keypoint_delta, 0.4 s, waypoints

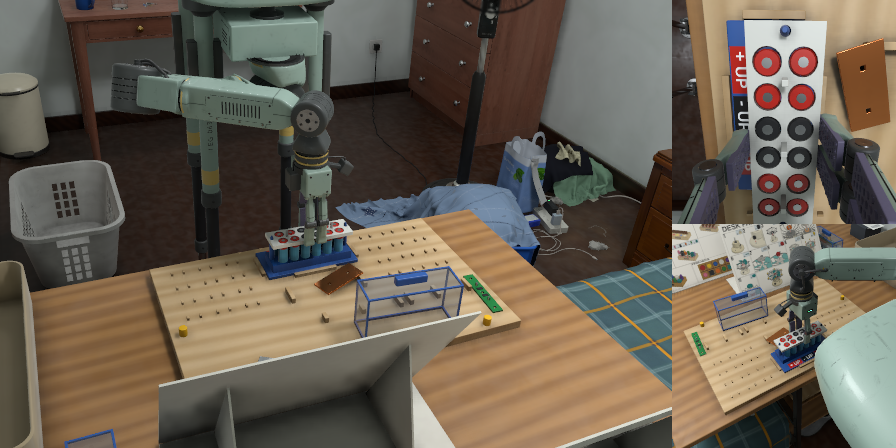R -20 733 1165, 0 100 0, 39 0 -92, 51. Base. Camera 833, 2 53 85, 100 -4 0

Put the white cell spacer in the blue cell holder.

R500501500494500514506500486 B500500500
